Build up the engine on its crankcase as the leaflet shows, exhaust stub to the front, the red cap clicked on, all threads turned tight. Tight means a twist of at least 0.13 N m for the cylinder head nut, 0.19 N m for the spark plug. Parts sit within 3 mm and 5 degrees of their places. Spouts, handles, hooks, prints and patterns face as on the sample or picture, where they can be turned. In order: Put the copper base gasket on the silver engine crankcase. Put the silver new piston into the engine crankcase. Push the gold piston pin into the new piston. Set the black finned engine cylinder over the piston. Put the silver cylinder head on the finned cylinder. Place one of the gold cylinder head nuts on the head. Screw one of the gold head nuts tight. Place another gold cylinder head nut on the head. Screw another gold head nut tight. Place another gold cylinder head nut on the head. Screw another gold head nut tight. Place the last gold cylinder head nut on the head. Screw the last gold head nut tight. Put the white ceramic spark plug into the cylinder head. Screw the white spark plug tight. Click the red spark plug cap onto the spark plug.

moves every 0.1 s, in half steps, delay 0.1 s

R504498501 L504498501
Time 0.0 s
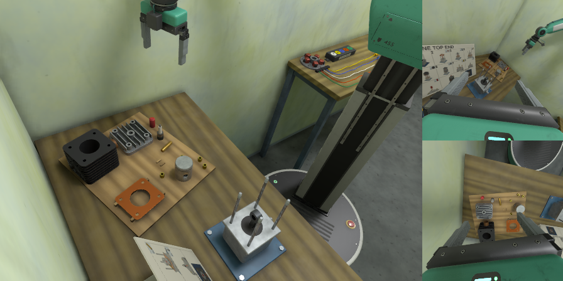C547 R478606430499600500583501445110e511484487 L593585306413534536526471592110e716610322

B500500505
B499498519
B498497537
B498495553
B497495561
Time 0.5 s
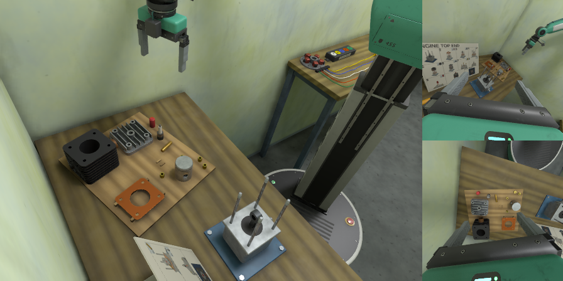C547 R478606415499600500588500453110e506484474 L605585303410534527517471594110e726610330

B497494564
B497495560
B498496549
B499498533
B500499515
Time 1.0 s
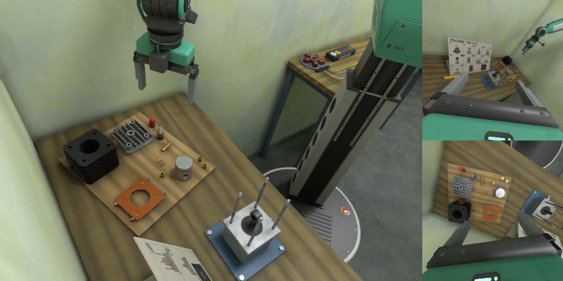C547 R484606386499600500595501470110e500484451 L629585299406534510500471596110e742610347

hold
hold
hold
hold
hold
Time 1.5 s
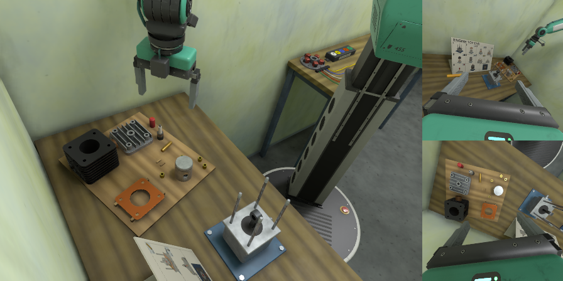C547 R485606383499600500596500471110e500484447 L631585298406534509498471596110e744610349

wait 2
R503490502e500494497 L503490502e498492499
R503476502e500480497 L503476502e498478499
R502460501e500466497 L503460502e497464498
R503448502e500458500 L503450502e496456495
R503444502e501456503 L503446502e497454493
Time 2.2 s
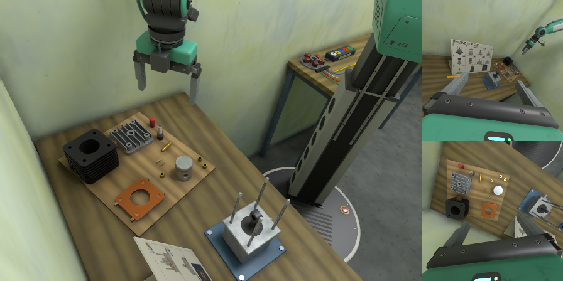C547 R485600383499600500596500471110e500477447 L631579298406534509499471596110e743604349

R502452504e498458499 L503452502e498456496
R503456502e498460496 L502456501e497456498
R502454501e498458496 L502456501e497456498
R502454501e499458497 L502456501e498456499
R503456502e498460496 L503458502e498458499
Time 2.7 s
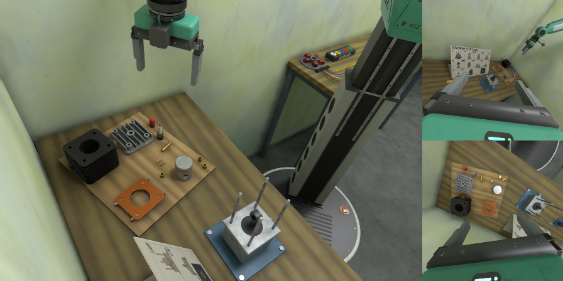C547 R485589383499600500596500471110e500468448 L631568298406534509499471596110e743594348

R503456502e498462496 L503458502e498458499
R503460502e496462495 L503460502e497460501
R503470502e492468490 L503470502e498462506
R503484502e494484491 L503486502
hold
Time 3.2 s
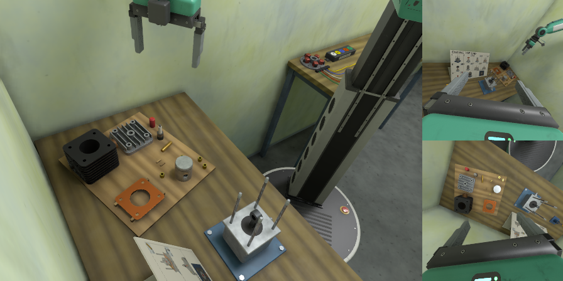C547 R485578383499600500596501471110e500456447 L631558298406534509499471596110e744582349

R502498501
hold
hold
hold
R501498506
R493502510501494503500
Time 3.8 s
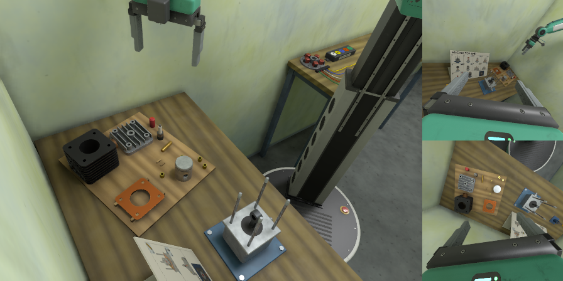C547 R485579383499600500596500471110e500457447 L631558298406534509499471596110e744583349

R480508518501488506500e492514511
R469516527500482507500e488524524
R459524537500476510500e484534533
R452532545503468514500e484540537
R449540549504462515500e481550541
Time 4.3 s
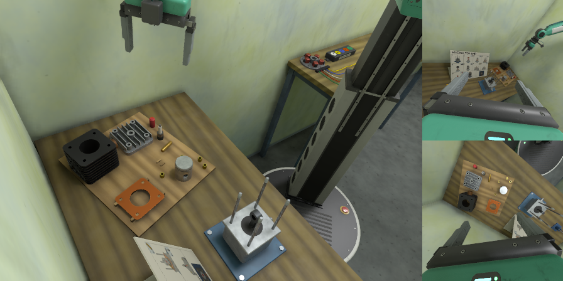C547 R478582389494600500599506484110e498461452 L631558298406534509499471596110e744583349

R447550551507456517500e479560541
R449558552509450518500e479568541
R453568550511444520500e480574540
R460576543513438519500e481584538
R467584533515432520500e481594531
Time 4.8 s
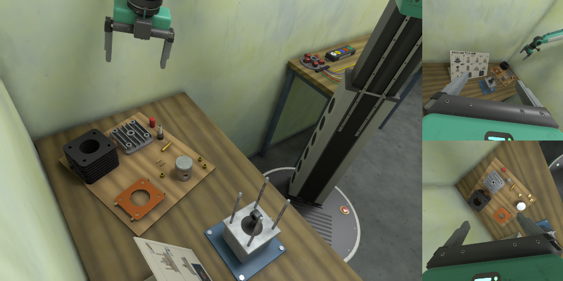C547 R464597402479598501594520526110e493476463 L631558298406534509499471596110e744583349

R479588520518428520500e483600525
R489588505520424521500e485602514
R499588487518422523500e488602504
R511584471518420523500e489598492
R518576457517422524500
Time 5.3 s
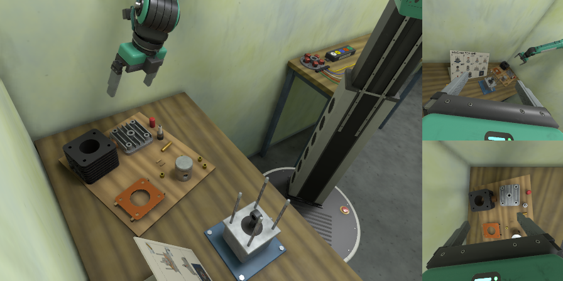C547 R458621405462593497553524581110e489501469 L631558299406534509499471596110e744583349

R526570445517422524500
R532560437516426526500e497582469
R536548430513430524500e499570463
R537538426510434524500e500560461
R540532435508442523500e501550467
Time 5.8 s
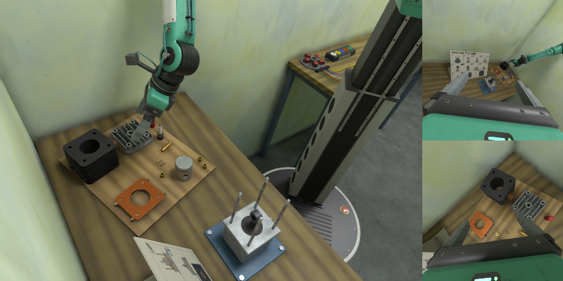C547 R464638390451585480484514598110e488522462 L631558298406534509499471596110e744583349

R537522440507452522500e501542467
R530514450505462518500
R523508463504472512500
R518504478503482507500
R511500491500492503500
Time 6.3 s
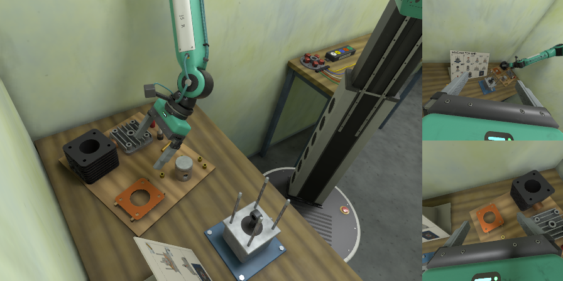C547 R472645375448578465445501583110e488532455 L631558298406534509499471596110e744583349

hold
hold
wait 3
R503496502
R505494503
hold
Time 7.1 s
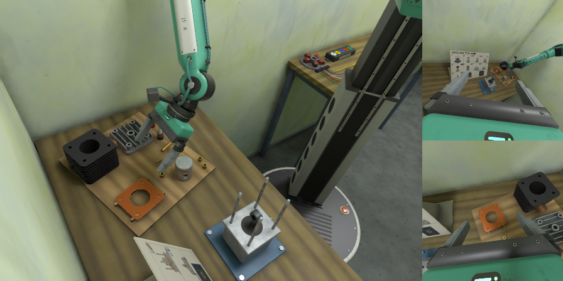C547 R473645374448577463442500581110e488533454 L631558298406534509499471596110e744583349

hold
hold
E490500
E469500
E448499
E442499
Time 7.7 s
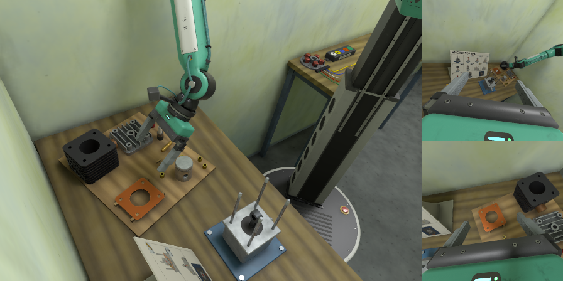C547 R473645374448577463442500581110e488533455 L631558298406534509499471596110e744583349

E457499
R502498501
hold
hold
hold
